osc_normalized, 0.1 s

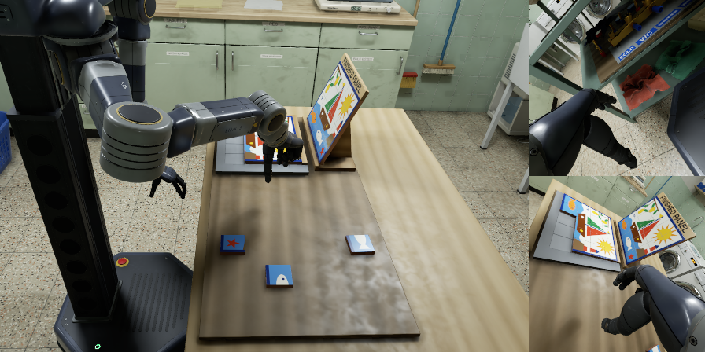R 460 -150 943, 0 0 -100, 50 87 0, 64, tips 15 7 125, 24 86 126, 7 86 126, -10 40 66, -22 39 59. L 104 290 506, 0 0 -100, -100 0 0, 96, tips 15 12 123, 21 -106 124, 4 -106 125, -13 -107 122, -28 -104 102. Base. Camera 363 -1002 1541, 7 81 -59, 100 -5 5

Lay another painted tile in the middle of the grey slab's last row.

[0.001, -0.174, -0.032, 0.008, 0.000, 0.089, -0.33, 0.000, 0.000, 0.000, 0.000, 0.000, 0.000, 0.000, 0.000, 0.000, 0.000, 0.000, 0.000, 0.000, 0.000, 0.000, 0.000, 0.000, 0.000, 0.000, 0.000, 0.000, -1.00, 0.000, 0.000, 0.000, 0.000, 0.000, 0.000, 0.000, 0.000, 0.000, 0.000, 0.000, 0.000, 0.000, 0.000, 0.000, 0.000, 0.000, 0.000]
